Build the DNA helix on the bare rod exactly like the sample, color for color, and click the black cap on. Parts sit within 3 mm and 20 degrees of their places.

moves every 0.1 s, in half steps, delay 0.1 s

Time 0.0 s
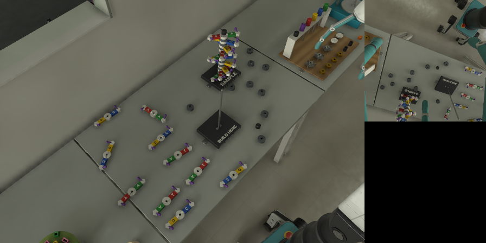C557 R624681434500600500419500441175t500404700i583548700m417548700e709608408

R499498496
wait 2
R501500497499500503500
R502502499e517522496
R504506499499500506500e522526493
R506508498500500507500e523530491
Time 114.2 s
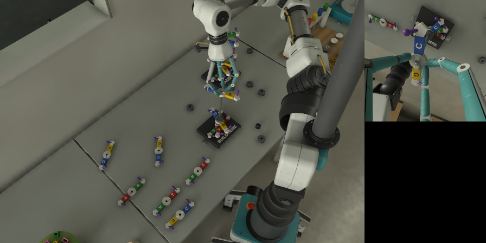C557 R527722435514597479575503566021t500463700i507503701m495503699e588669500

R502608499495500496500
R501618497
R501616497
R501608497
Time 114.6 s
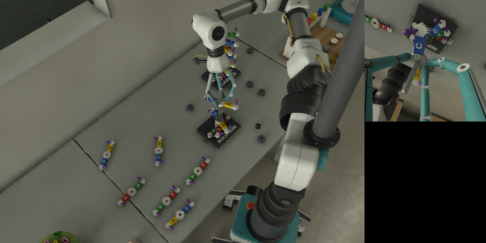C557 R527738435517596476575503566021t500463700i507503701m495503699e589674500

R502592499
R501576497
R501558497
R501542497e503508501
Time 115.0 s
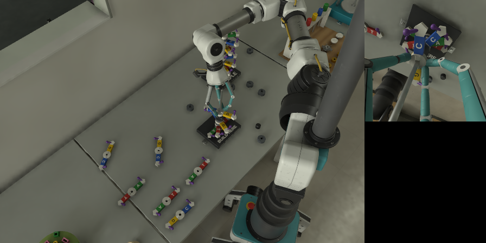C557 R527754435517596476575503565021t500463700i507503701m495503699e589679501

R501528497e506502501
R501518497
hold
hold
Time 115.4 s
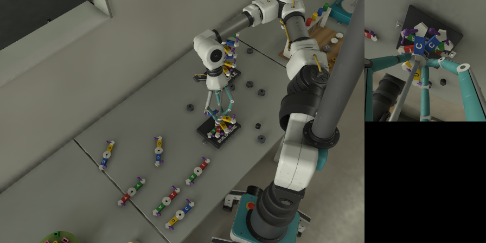C557 R527761435517596476575503566021t500463700i507503701m495503699e589680501

hold
hold
Rt500486500i497501498m498501500
Rt500482500i496502496m497502500
Rt500481499
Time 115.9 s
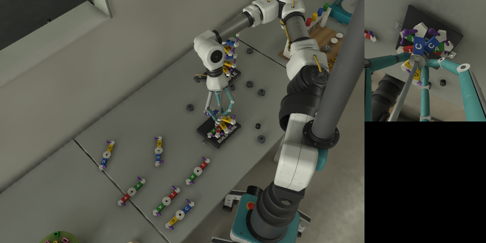C557 R527761435516596476575504566026t500456700i506503700m494503699e589680501

Rt500498499i499500499
Rt500506500i501499502m502499500
Rt500508500
Ri501498502
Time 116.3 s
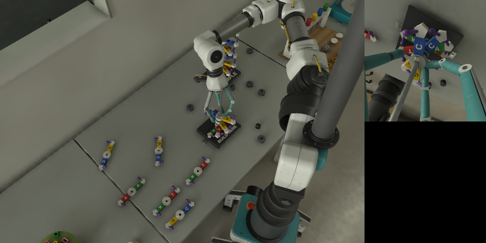C557 R527761435517596476575503566031t500450700i505504699m493504700e589680501

Rt500502500i501498501
Ri501497501
Ri501497500
Ri501497499
Ri500497498
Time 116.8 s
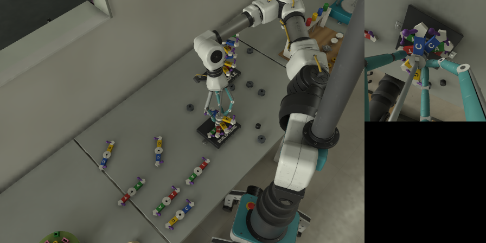C557 R527761435517596476575503566028t500453700i506503700m494504700e589680501

Ri500497497
Ri499498497m501499500
R501498497i498498498
R504496499i498499500m502498499
R508492504i497499502
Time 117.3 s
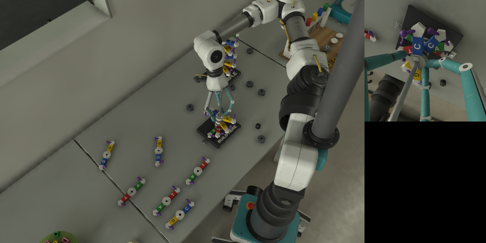C557 R527761435517596476575503565028t500453700i506503698m494504700e589680501

R505478507i496499503
R497464509500496500500i499501502m501500500
R475444524500482500500i500501499m500501500
R454432539502464499500
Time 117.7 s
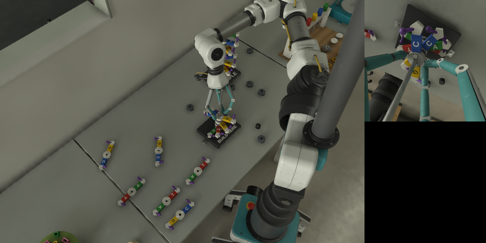C557 R528759436516596476575504566027t500453700i505502701m494502699e590680501

R433436551502448499500
R420450557503436501500
R416474558503430501500e409470487
R418492554504426499500e407478484
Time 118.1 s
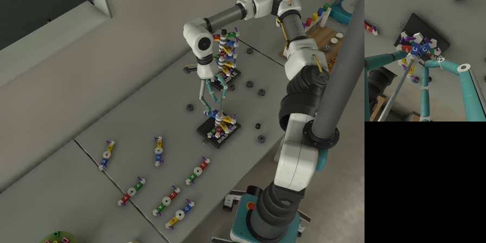C557 R519749444522596481557503582028t500453700i506503700m494503700e581675500

R423510550504426499500e410486482
R427524545503424501500e420496482
R432534542503424501500e430502483
R438544537503424501500e434508482
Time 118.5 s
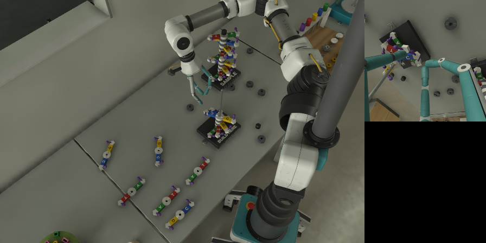C557 R506750454528596493520502598028t500453700i506503700m494503700e566672497

R445552533503426501500e439510481
R448560531503426501500
R453568527503428501500
R461574524503432501500
